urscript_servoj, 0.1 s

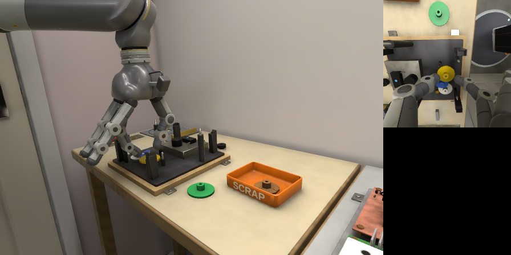R joints -66 67 -99 124 34 102 106, 474 -13 870, 0 0 -100, -96 28 0, 32, tips 0 -29 176, 30 124 157, 0 27 178, -30 122 160. Torso joints 625. Camera 138 -383 1028, 79 56 -25, 57 -82 -7
servoj([-1.1433, 1.1676, -1.7310, 2.1640, 0.5981, 1.7763, 1.8453])
rq_move(201)
set_thumb([0.000, -0.029, 0.176])
set_index([0.030, 0.124, 0.157])
set_middle([0.000, 0.027, 0.178])
set_ring([-0.030, 0.122, 0.160])
set_torso([0.625])

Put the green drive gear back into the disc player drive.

servoj([-1.1414, 1.1044, -1.7727, 2.1331, 0.5156, 1.7893, 1.8196])
set_index([0.030, 0.125, 0.157])
set_ring([-0.030, 0.126, 0.155])
